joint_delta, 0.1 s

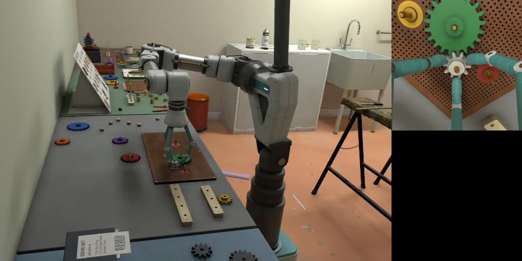R joints 105 29 -95 113 -86 86 160, 420 -8 32, 0 0 -100, -24 97 0, 33, tips 0 -23 199, 20 11 200, -20 12 200. Torso joints 242. Base. Camera 795 1099 625, -35 -86 -37, -93 35 6

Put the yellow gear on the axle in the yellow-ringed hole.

R503499502500504502501501t500500500i500501500m500500500 B500500500
